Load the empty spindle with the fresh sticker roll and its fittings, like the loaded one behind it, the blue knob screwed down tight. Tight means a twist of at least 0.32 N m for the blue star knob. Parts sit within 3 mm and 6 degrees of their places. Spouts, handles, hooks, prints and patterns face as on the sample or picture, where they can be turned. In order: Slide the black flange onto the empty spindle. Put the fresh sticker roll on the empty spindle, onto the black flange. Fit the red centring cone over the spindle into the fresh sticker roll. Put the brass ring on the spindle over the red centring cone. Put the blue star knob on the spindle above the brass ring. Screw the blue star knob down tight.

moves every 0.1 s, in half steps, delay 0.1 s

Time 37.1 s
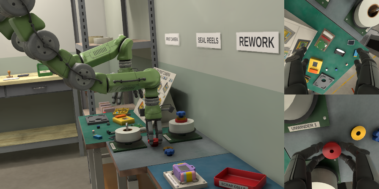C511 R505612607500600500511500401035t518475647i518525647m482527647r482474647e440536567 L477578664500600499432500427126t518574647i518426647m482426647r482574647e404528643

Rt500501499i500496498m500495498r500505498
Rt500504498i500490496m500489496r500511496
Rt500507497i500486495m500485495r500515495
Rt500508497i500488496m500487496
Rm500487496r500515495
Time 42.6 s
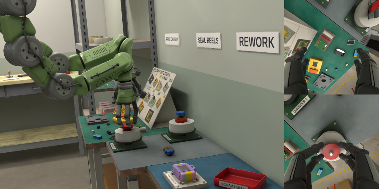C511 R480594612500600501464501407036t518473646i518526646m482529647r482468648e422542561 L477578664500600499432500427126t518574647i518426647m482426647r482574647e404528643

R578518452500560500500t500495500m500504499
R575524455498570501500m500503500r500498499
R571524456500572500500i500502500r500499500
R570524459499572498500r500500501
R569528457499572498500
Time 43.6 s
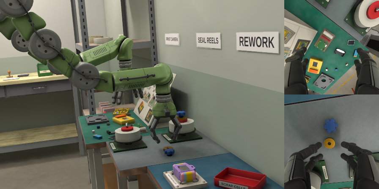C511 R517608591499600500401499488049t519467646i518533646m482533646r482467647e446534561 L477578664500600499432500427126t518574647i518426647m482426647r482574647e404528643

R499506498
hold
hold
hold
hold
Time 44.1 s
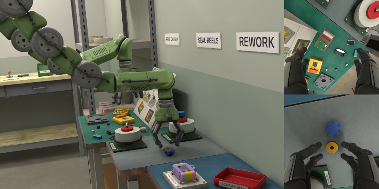C511 R518611590500600500401500489049t519467646i518533646m482533646r482467647e447534561 L477578664500600499432500427126t518574647i518426647m482426647r482574647e404528642

R497508499t500502501i500498501m500498501r500503500
R497516499t500504501i500496501m500495501r500505500
R496520500t500504500i500495500m500495500r500505500
R496516500t500505500i500494500m500494500r500505500
R496510500t500502499i500497499m500497499r500503499
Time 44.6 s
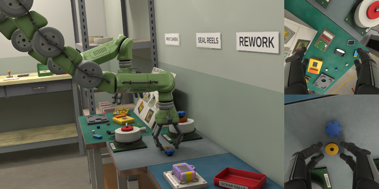C511 R518614590500600500401500489043t519471647i518529647m482530647r482471647e448533561 L477578664500600499432500427126t518574647i518426647m482426647r482574647e404528643

Rt500506499i500492498m500492498r500508498
Rt500501500i500499500m500498500r500501500
Rt500504499i500494499m500494499r500506499
Rt500501501i500500501m500500501r500500501
Rt500503501i500497501m500496501r500503501
Rt500503501i500497501m500497501r500503501
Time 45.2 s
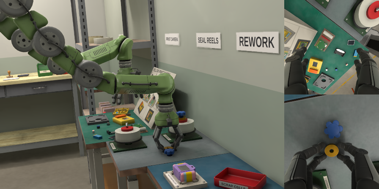C511 R518616590500600500401500489029t519477646i518522646m482522646r482478646e448533561 L477578664500600499432500427126t518574647i518426647m482426647r482574647e404528643

Rt500505500i500495500m500495500r500504500
Rt500506500i500495500m500494500r500505500
Rt500505500i500495500m500494500r500505500
Rt500505500i500495500m500499500r500501500
Rt500503499i500496499m500495498r500504499
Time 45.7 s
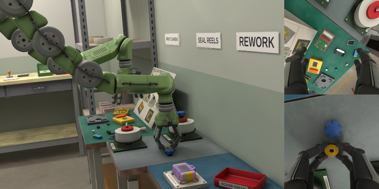C511 R518616590500600500401500489018t519483647i518517647m482518647r482481647e448533561 L477578664500600499432500427126t518574647i518426647m482426647r482574647e404528643

Rt500506497i500491496m500489496r500510496
Rt500510496i500485494m500483494r500516494
Rt500510496i500485494m500484494r500516494
hold
hold
R491480503500490500500
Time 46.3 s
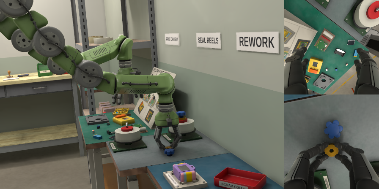C511 R518616590500600500401500489014t519485646i518515646m482516647r482483646e448533561 L477578664500600499432500427126t518574647i518426647m482426647r482574647e404528643

R482462509500478500500
R470452518502468499500
R457452522500464500500
R450454527500462500500
R447456530500462500500
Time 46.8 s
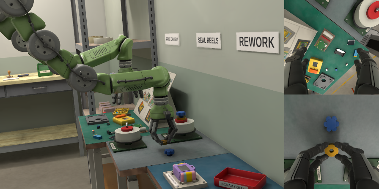C511 R512608593500600501405500469014t519485646i518515646m482516647r482483646e442537561 L477578664500600499432500427126t518574647i518426647m482426647r482574647e404528643

R445460531500462500500
R445462531500462500500
R447464530500462500500
R447464528499464503500
R445462529499464503500
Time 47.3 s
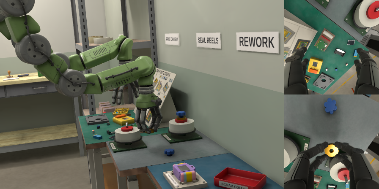C511 R498597601501600501423501437014t519485646i518515646m482516647r482483646e430541561 L477578664500600499432500427126t518574647i518426647m482426647r482574647e404528643

R445462531500462500500
R445464531500462500500e479508506 Le503496501
R444466532501462502500
R444472532501464502500
R447480528500464500500
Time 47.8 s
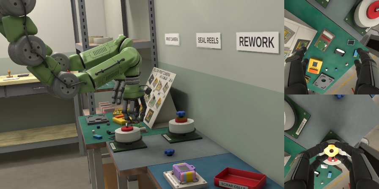C511 R484588609500600501448501415014t519485646i518515646m482516647r482483646e424542562 L477578664500600499432500427126t518574647i518426647m482426647r482574647e404528643

R461498521500470500500
R477514513501478502500
R489514504501488502500
hold
R497500499
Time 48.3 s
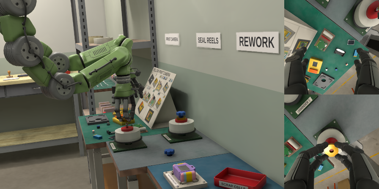C511 R477589613500600501466500406014t519485646i518515646m482516647r482483646e421542562 L477578664500600499432500427126t518574647i518426647m482426647r482574647e404528643

hold
hold
hold
hold
R500502500
R500504500
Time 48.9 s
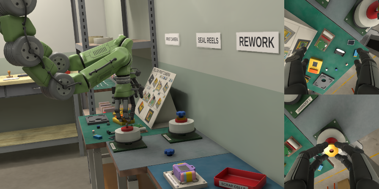C511 R477589613500600501466501406014t519485646i518515646m482516647r482483646e421543562 L477578664500600499432500427126t518574647i518426647m482426647r482574647e404528643

R497506499
R497508499
R497508499
R498508501
R498508501
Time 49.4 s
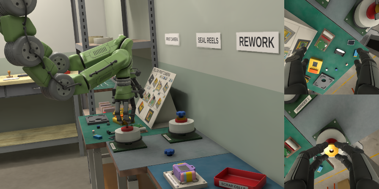C511 R477591613500600501466500406014t519485646i518515646m482516647r482483646e421543561 L477578664500600499432500427126t518574647i518426647m482426647r482574647e404528643

R497510499
R497510499
R497508499
R500508500
R497508499
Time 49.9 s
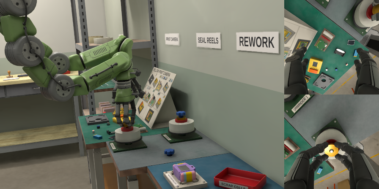C511 R477594613500600501466500406014t519485646i518515646m482516646r482483646e421544561 L477578664500600499432500427126t518574647i518426647m482426647r482574647e404528643

R497508499
R497506499
hold
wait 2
Rt499505498i501493497m501493497r501507497
R497494499t500501500i500499500m500499500r500501500
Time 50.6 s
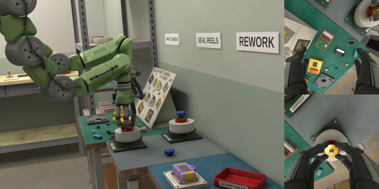C511 R477596613500600501466501406014t519485646i518515646m482516647r482483646e421544561 L477578664500600499432500427126t518574647i518426647m482426647r482574647e404528643

R499478498t500499500i500501500m500501500r500499500
R504462494t500498500i500501500m500501500r500499500
R518454480t500498500i500502500m500502500r500498500
R537460463497498499500t500498500i500502500m500502500r500498500
R556480445498486501500t500492500i500509500m500508500r500493499
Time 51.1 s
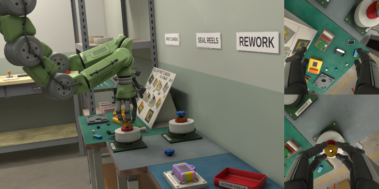C511 R481588610500600501466501406020t519481647i518518647m482519647r482479647e423542561 L477578664500600499432500427126t518574647i518426647m482426647r482574647e404528643

R569500434500472500500t500492500i500509500r500491500
R573514428500466500500r500495500
R574520430500464500500
R572522430499462498500r500501500
R570522431499462498500
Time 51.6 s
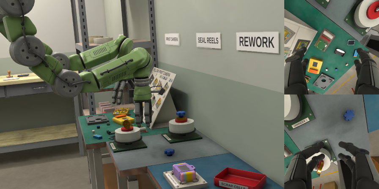C511 R498591594499600501491500400037t519474647i518527647m482526647r482472647e430540558 L477578664500600499432500427126t518574647i518426647m482426647r482574647e404528643

R568526432499462498500
R567534432499462498500
R561546441501466497500
R548556452501472497500
R528556472499484498500
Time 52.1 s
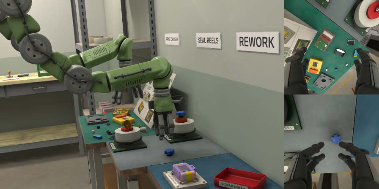C511 R515600577499600501523501403037t519474647i518527647m482526647r482473647e441537555 L477578664500600499432500427126t518574647i518426647m482426647r482574647e404528643

R509546490
R500526500
hold
hold
R496498500
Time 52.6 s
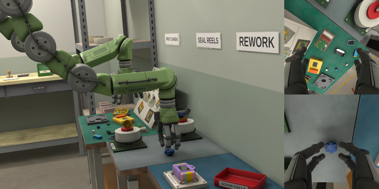C511 R518608575499600500528500404037t519474647i518527647m482526647r482473647e444536554 L477578664500600499432500427126t518574647i518426647m482426647r482574647e404528643

hold
hold
R496508501t500501500i500499500m500499500r500501500
R496520501
R496524501
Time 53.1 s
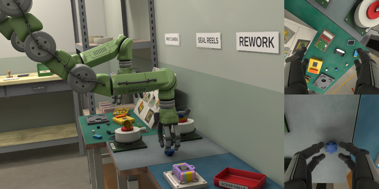C511 R518610575499600500528500404036t519474647i518527647m482526647r482474647e444536554 L477578664500600499432500427126t518574647i518426647m482426647r482574647e404528643

R498520501
R497512499
hold
hold
hold
hold
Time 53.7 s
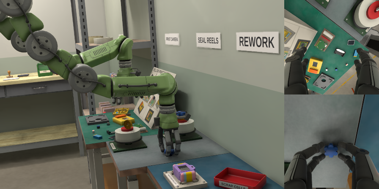C511 R518614575500600500527500404035t519474647i518526647m482526647r482474647e445536554 L477578664500600499432500427126t518574647i518426647m482426647r482574647e404528643

hold
R497498503
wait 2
R497496499
hold
Rt500503500i500497500m500496500r500503500
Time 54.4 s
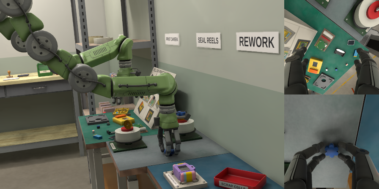C511 R518614575500600500527500404035t519475647i518526647m482526647r482474647e445536554 L477578664500600499432500427126t518574647i518426647m482426647r482574647e404528643

Rt500505500i500495500m500494500r500505500
Rt500505500i500495500m500494500r500505500
Rt500505500i500495500m500494500r500505500
Rt500505500i500495500m500494500r500505500
Rt500505500i500495500m500494500r500505500
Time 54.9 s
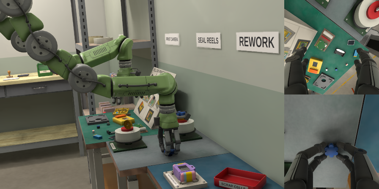C511 R518614575500600500527500404024t519480647i518521647m482519647r482479647e445536554 L477578664500600499432500427126t518574647i518426647m482426647r482574647e404528643

Rt499500500i500495500m500499499r500502500
Ri500494500r500500499
Ri500494499
Rt500501499i500493499
Rt500506498i500494497m500494498r500507498
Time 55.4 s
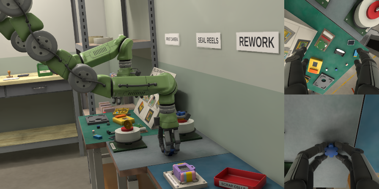C511 R518614575500600500527500404019t518481647i518516647m482518647r482480647e445536554 L477578664500600499432500427126t518574647i518426647m482426647r482574647e404528643

Rt500511496i500486494m500487495r500515495
Rt500516494i500480490m500480492r500521492
Rt500512495i500482492m500483493r500518493
Rt500509497i500486495m500488496r500513496
hold
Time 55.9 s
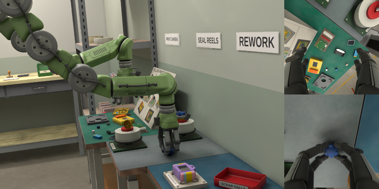C511 R518614575500600500527500404012t519485646i518513646m482515645r482483646e445536554 L477578664500600499432500427126t518574647i518426647m482426647r482574647e404528643

Ri500487495m500488496r500514495
Rr500515495
Ri500486495
R496494501500498500500t499507497
R490478508500492500500
R478460517500486500500
R458448535500478500500
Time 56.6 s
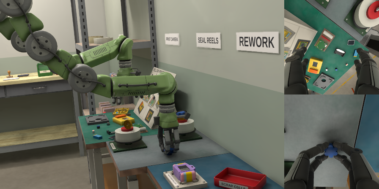C511 R518612576499600500529500404010t519486645i518512646m482514646r482482646e444536554 L477578664500600499432500427126t518574647i518426647m482426647r482574647e404528643

R439442555500470500500t500509497i500484493m500486494r500517494
R426440566500466500500t500510496i500482492m500484493r500519493
R424442571500466500500t500511495i500481491m500482492r500521492
R422446572500466500500t499511495
R422448572501466502500i500481491m500482492
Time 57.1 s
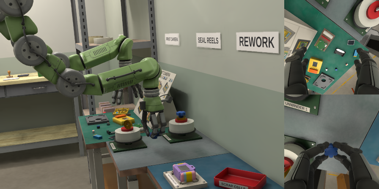C511 R501597591501600500555500416008t519487645i518512646m482513646r482483646e430540557 L477578664500600499432500427126t518574647i518426647m482426647r482574647e404528643

R422448572501466502500
R422448572501466502500
R423456569499466503500
R428470563499468503500
R448494545501476502500
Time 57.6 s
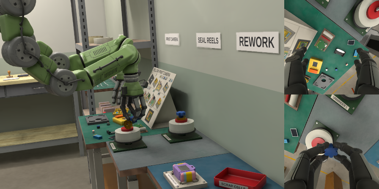C511 R484586607501600500575500434008t519488645i518512646m482513646r482483646e424539560 L477578664500600499432500427126t518574647i518426647m482426647r482574647e404528643

R471512526500484500500
R490516508t499510496i500483492m500484493r500519493
R494510502501498502500t500508497i500485494m500486495r500517494
R497510497t500510496i500483493m500485494r500519493
Rt500511495i500481492m500483493r500521492
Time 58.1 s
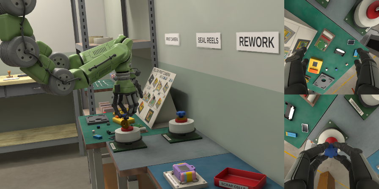C511 R477585614500600500583500444008t519487645i518511646m482513645r482483646e422539562 L477578664500600499432500427126t518574647i518426647m482426647r482574647e404528643

Rt499511495
hold
hold
R496514495
R498518494
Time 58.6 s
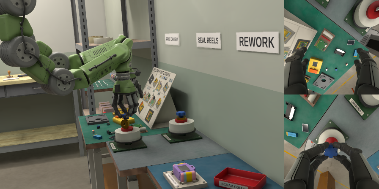C511 R477585614500600500583500444007t519487645i518511646m482512645r482483646e422539562 L477578664500600499432500427126t518574647i518426647m482426647r482574647e404528643

R497522493
R497526493
R495530493
R498498501500500500500
hold
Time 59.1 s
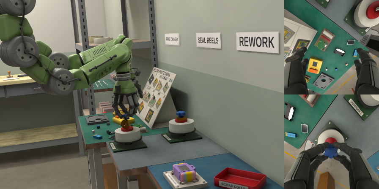C511 R478586614501600501583500444007t519488645i518511645m482512644r482483646e422539562 L477578664501600499432500427126t518574647i518426647m482426647r482574647e404528643

R500502500
hold
hold
hold
R497504497t499507498i500488495m500489496r500515495
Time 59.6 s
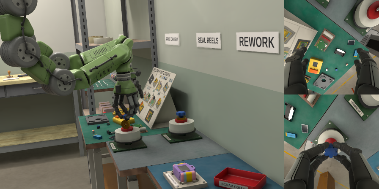C511 R478586614501600501583500444007t519488645i518511646m482513645r482483646e421539562 L477578664500600499432500427126t518574647i518426647m482426647r482574647e404528643

R497512499
Rt499507497
hold
hold
hold
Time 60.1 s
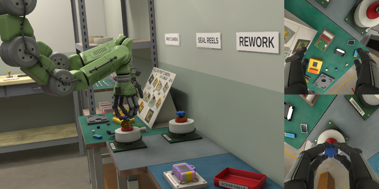C511 R478587614501600501583500444008t519487646i518511646m482513646r482482647e421539562 L477578664500600499432500427126t518574647i518426647m482426647r482574647e404528643

hold
hold
R499500498
R501500497
hold
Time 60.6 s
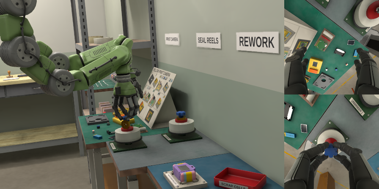C511 R478587614501600501583500444008t519487646i518511646m482513646r482482647e421539562 L477578664500600499432500427126t518574647i518426647m482426647r482574647e404528643

R499500498
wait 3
R499500498
R501502497
R501506497
R499508498t499508497i500486494m500487495r500516494
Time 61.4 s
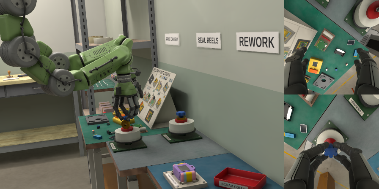C511 R478587614501600501583500444008t519487646i518511646m482513646r482482647e422539562 L477578664500600499432500427126t518574647i518426647m482426647r482574647e404528643

R497512497t499509496i500484493m500485494r500518493
R497516497t499511496i500482492m500483493r500520492
R497518497t499511495i500481491m500483492
R499498498r500520492
Rm500483493
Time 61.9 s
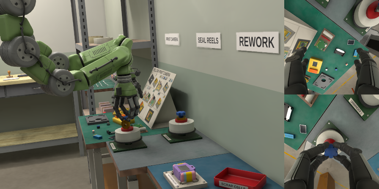C511 R479588614501600501583500444007t519488645i518511646m482512645r482484646e422539562 L477578664501600499432500427126t518574647i518426647m482426647r482574647e404528643

hold
hold
R495500498
hold
R495498498
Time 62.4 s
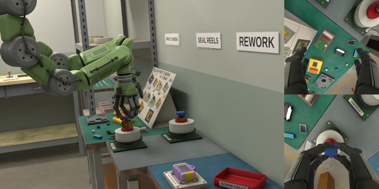C511 R479588613501600501583500444007t519488645i518511646m482513645r482484646e422539562 L477578664500600499432500427126t518574647i518426647m482426647r482574647e404528643

R497496497
Rt499508496i500485493m500486494r500517494
R500496500t499506497i500487495m500489496r500514495
R498496501
hold
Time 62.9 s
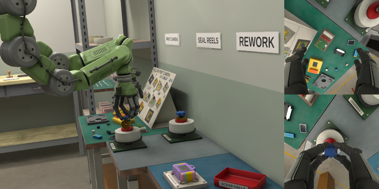C511 R479587613501600501583500444008t519487645i518511646m482513645r482483646e421539562 L477578664500600499432500427126t518574647i518426647m482426647r482574647e404528643

hold
hold
R497500499
R497502497
R497506497
R497508499
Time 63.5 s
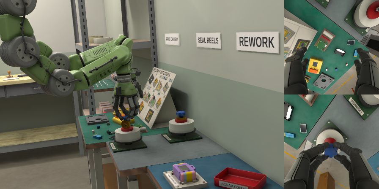C511 R478588613501600501583500444008t519487645i518511646m482513645r482483646e421539561 L477578664500600499432500427126t518574647i518426647m482426647r482574647e404528643

R497510499t500508497i500486494m500488495r500515494
R497514497t500509496i500484492m500486494r500517493
R497518497t500510496i500482492m500484494r500519493
R497498499t499511495i500481491m500483493r500519492
hold
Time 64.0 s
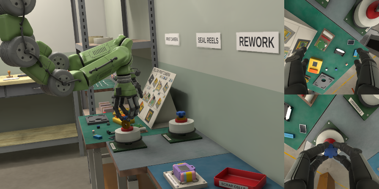C511 R478588613501600501583499444007t520488645i518511646m482512645r482484645e422539562 L477578664501600499432500427126t518574647i518426647m482426647r482574647e404528643

Rt499510496i500482492m500484493r500518493
hold
hold
hold
Rt499510496i500484493m500486494r500516494
